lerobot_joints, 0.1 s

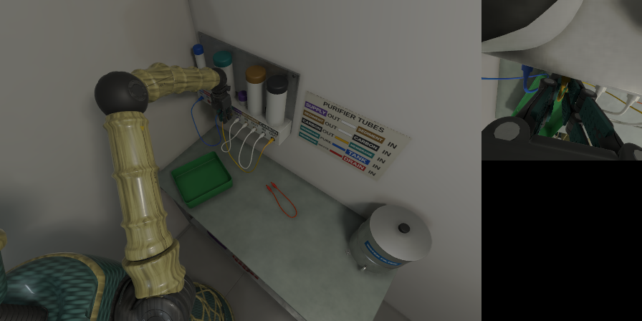R joints 131 -8 -25 83 28 -53 16, 862 -362 337, 3 -3 -100, -70 -71 0, 13. Torso joints 790. Base. Camera 18 -454 1174, 57 3 -82, -5 -100 -7
{"j1.pos": 130.8, "j2.pos": -7.6, "j3.pos": -25.2, "j4.pos": 82.8, "j5.pos": 27.9, "j6.pos": -53.2, "j7.pos": 16.2, "grip.pos": 12, "t1.pos": 790.4, "forward.pos": 0.0, "left.pos": 0.0, "turn_left.pos": 0.0}

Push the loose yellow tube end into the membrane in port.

{"j1.pos": 131.0, "j2.pos": -8.0, "j3.pos": -25.2, "j4.pos": 83.3, "j5.pos": 27.8, "j6.pos": -52.0, "j7.pos": 15.8, "grip.pos": 27, "t1.pos": 790.4, "forward.pos": -0.1, "left.pos": 0.0, "turn_left.pos": 0.0}
